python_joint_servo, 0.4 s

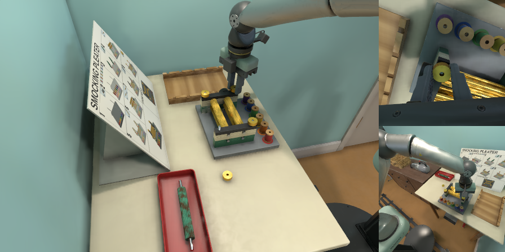R joints 8 44 -48 90 35 62 90, 476 -358 101, 0 0 -100, -42 91 0, 23. Torso joints 458. Camera 761 275 612, -15 -69 -71, -98 22 -1
arm.servo_j([0.140, 0.762, -0.833, 1.576, 0.619, 1.081, 1.576])
arm.gripper.move(0.023)
torso.move(0.458)

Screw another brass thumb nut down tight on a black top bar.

arm.servo_j([0.064, 0.831, -0.979, 1.576, 0.742, 1.138, 2.240])
arm.gripper.move(0.000)
